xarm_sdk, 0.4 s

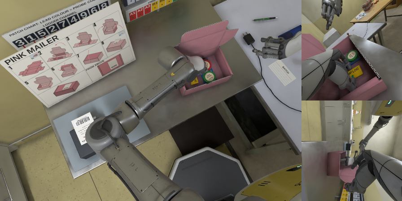R 530 -259 146, 69 50 -52, -47 86 20, 31, tips 13 18 134, 17 84 135, 7 47 80, -11 43 72. L 552 -11 11, 0 0 -100, 4 100 0, 16, tips 16 -28 121, 18 -72 123, 7 -48 68, -11 -46 61. Base. Camera 260 298 975, 26 -10 -96, -37 -93 0
right.set_servo_cartesian([530.2, -259.4, 146.0, 158.6, 56.1, -169.3])
right.set_gripper_position(258)
right.move_thumb(13.2, 17.9, 133.8)
right.move_index(16.6, 83.9, 135.3)
right.move_middle(6.5, 47.2, 80.3)
right.move_ring(-10.6, 43.5, 71.5)
left.set_servo_cartesian([551.9, -10.7, 10.9, -179.8, -0.2, 177.5])
left.set_gripper_position(130)
left.move_thumb(16.0, -27.9, 121.3)
left.move_index(17.7, -71.8, 123.1)
left.move_middle(7.0, -48.3, 68.0)
left.move_ring(-11.2, -46.1, 60.6)
base.move(0.0, 0.0, 0.0)

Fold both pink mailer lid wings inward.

right.set_servo_cartesian([530.1, -259.4, 146.2, 158.6, 56.1, -169.4])
right.set_gripper_position(259)
right.move_thumb(13.4, 17.7, 133.8)
right.move_middle(6.5, 47.3, 80.7)
right.move_ring(-10.6, 43.5, 71.6)
left.set_servo_cartesian([551.7, -7.2, 90.0, -179.9, -0.3, 177.6])
left.set_gripper_position(213)
left.move_thumb(15.0, -20.6, 121.3)
left.move_index(16.6, -80.1, 123.2)
left.move_middle(7.0, -46.8, 74.5)
left.move_ring(-11.2, -44.6, 66.1)
base.move(0.0, -0.1, 0.0)
